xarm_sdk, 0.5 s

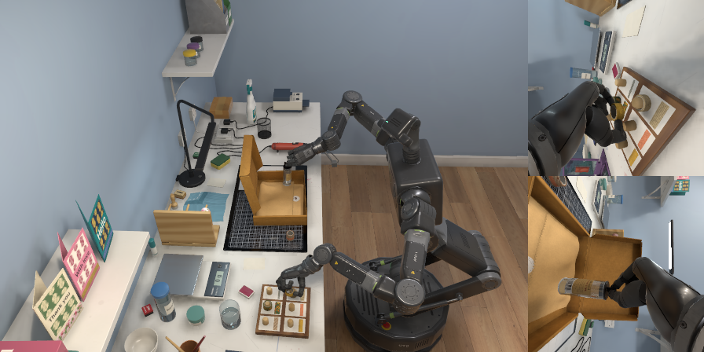R 553 -170 207, 73 -34 -60, 53 83 17, 0, tips 16 40 124, 17 52 126, 6 45 64, -10 43 57, -22 42 52. L 539 443 64, 18 52 -84, -94 33 0, 16, tips 17 -25 106, 17 -68 108, 7 -44 66, -10 -42 59, -22 -41 54. Base. Camera 494 1442 1436, 8 -78 -63, -100 -7 -5
right.set_servo_cartesian([553.4, -169.8, 206.8, 163.9, 51.6, 135.0])
right.set_gripper_position(0)
right.move_thumb(15.6, 40.3, 124.2)
right.move_index(17.1, 51.7, 125.8)
right.move_middle(6.4, 44.9, 63.9)
right.move_ring(-10.4, 42.7, 57.4)
right.move_little(-22.1, 41.7, 52.1)
left.set_servo_cartesian([539.0, 443.2, 64.4, -179.8, 33.2, -109.1])
left.set_gripper_position(143)
left.move_thumb(17.0, -24.7, 106.4)
left.move_index(17.1, -67.9, 108.0)
left.move_middle(6.5, -43.7, 66.2)
left.move_ring(-9.8, -42.1, 58.8)
left.move_little(-21.7, -40.6, 53.5)
base.move(0.0, 0.0, 0.0)

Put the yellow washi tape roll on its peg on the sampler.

right.set_servo_cartesian([553.3, -169.5, 207.0, 163.8, 51.6, 134.9])
right.move_thumb(16.7, 47.5, 121.9)
right.move_index(17.2, 45.9, 123.8)
right.move_middle(6.4, 44.9, 64.0)
right.move_ring(-10.5, 42.7, 57.3)
right.move_little(-21.7, 41.7, 52.1)
left.set_servo_cartesian([535.6, 545.6, 55.2, -180.0, 33.1, -105.6])
left.set_gripper_position(9)
left.move_thumb(17.1, -27.2, 105.4)
left.move_index(18.1, -62.3, 105.9)
left.move_middle(6.5, -44.3, 64.9)
left.move_ring(-9.9, -42.0, 58.2)
left.move_little(-21.7, -41.6, 52.5)
base.move(0.0, -0.2, 0.0)
